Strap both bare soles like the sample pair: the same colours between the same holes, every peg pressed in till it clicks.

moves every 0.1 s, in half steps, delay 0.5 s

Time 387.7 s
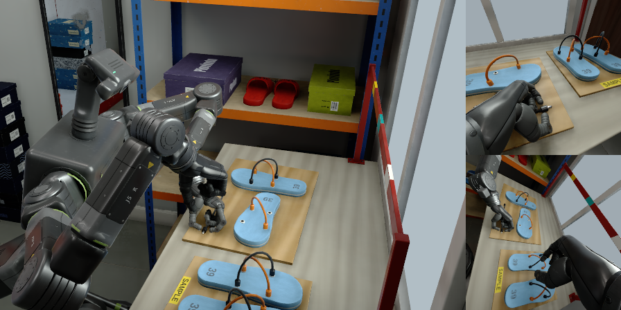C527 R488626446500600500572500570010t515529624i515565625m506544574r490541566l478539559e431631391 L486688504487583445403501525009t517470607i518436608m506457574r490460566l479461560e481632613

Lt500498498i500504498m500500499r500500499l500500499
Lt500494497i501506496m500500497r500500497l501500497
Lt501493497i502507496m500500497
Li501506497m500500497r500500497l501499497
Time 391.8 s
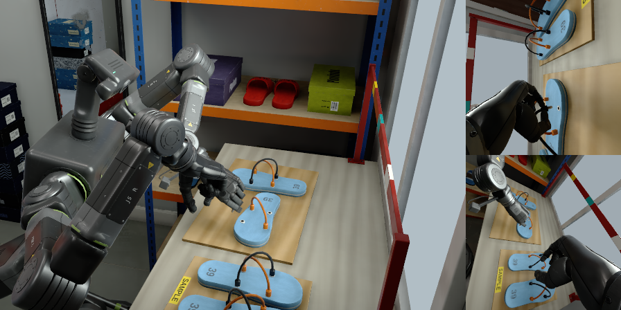C527 R488626446500600500572500570010t515529624i515565625m506544574r490541566l478539559e431631391 L508670511555577532448502585002t518466606i519443608m506455563r490458556l478458551e473595586

L501516504503506490500
L498512502
L498508502
hold
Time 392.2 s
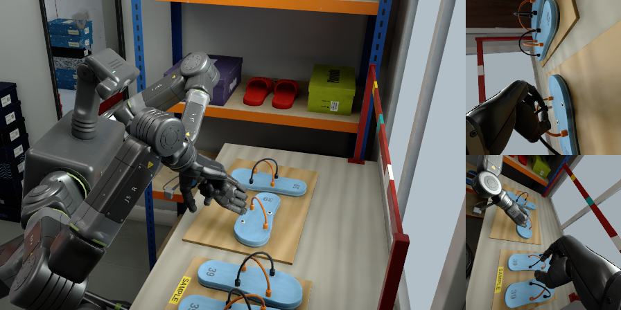C527 R488626446500600500572500570010t515529624i515565625m506544574r490541566l478539559e431630391 L513671512574560531460502592002t518466606i519443608m506455563r490458556l478458551e477601587

hold
hold
hold
hold
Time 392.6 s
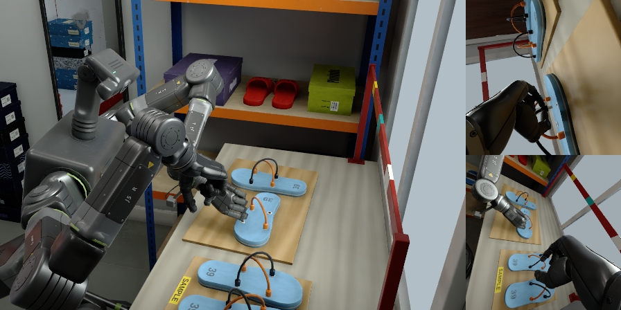C527 R488626447500600500572500570010t515529624i515565625m506544574r490541566l478539559e431631391 L514675512579554529464502593002t518466606i519443608m506455563r490458556l478458551e480605586

hold
L498502500500500498500
L498506498502500498500e511520495
L500508500502500498500e512524500
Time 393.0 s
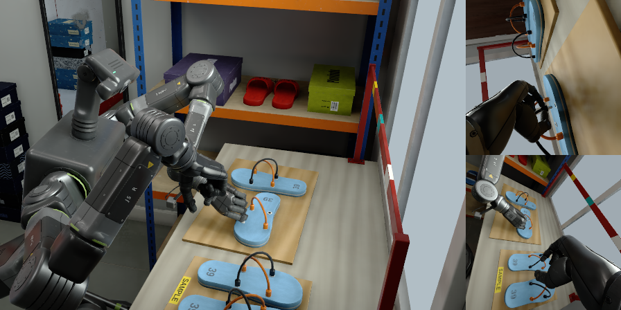C527 R488626446500600500572500570010t515529624i515565625m506544574r490541566l478539559e431631391 L514676512579554529464502593002t518466606i519443608m506455563r490458556l478458551e480606586

L500506502e511524505
L498504502e508516503
L498506502
L498504502
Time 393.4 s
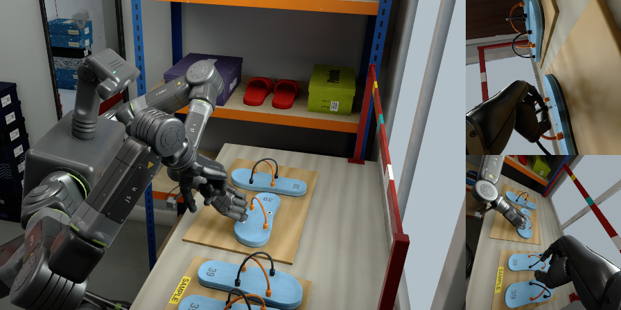C527 R488626447500600500572500570010t515529624i515565625m506544574r490541566l478539559e431631391 L514676512579553529464502593002t518466606i519443608m506455563r490458556l478458551e480606586

hold
hold
hold
Lt502495498i501505497
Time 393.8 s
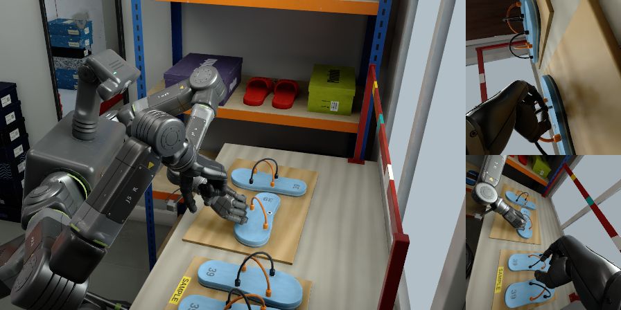C527 R488626447500600500572500570010t515529624i515565625m506544574r490541566l478539559e431631391 L514678512580553530464502593002t518466606i519443608m506455563r490458556l478458551e483610586

Li501506497
Lt502494497i501507496r500499499
Lt501493496
Lt501492496i501508496
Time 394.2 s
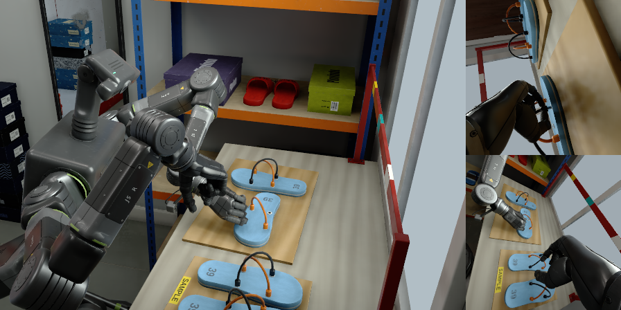C527 R488626446500600500572500570010t515529624i515565625m506544574r490541566l478539559e431631391 L514678512580553530464502593002t518466606i519443608m506455563r490458556l478458551e483611586

Lt502489495i502510494
L498500502498500498500t502484492i503515491
L498502504495500495500t503483491i504516490
L498504504494500497500t503482490i504517489
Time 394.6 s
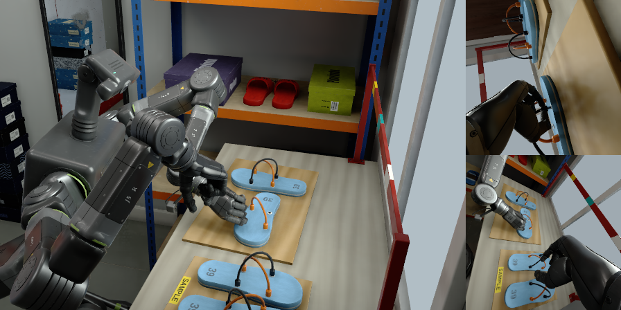C527 R488626446500600500572500570010t515529624i515565625m506544574r490541566l478539559e431631391 L514678512580553530464502593002t518466606i519444608m506455563r490457556l478458551e483611586

L499506504494500497500
L499506504
L498506504498500500500
hold
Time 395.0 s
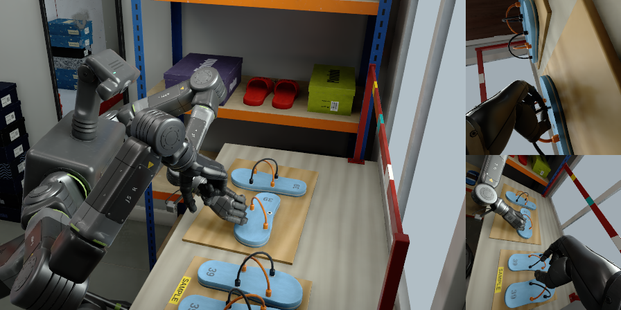C527 R488626447500600500572500570010t515529624i515565625m506544574r490541566l478539559e431631391 L514678512580552529464502593001t518465606i519444608m506455563r490457556l478458551e483611586

L499506504
hold
hold
hold
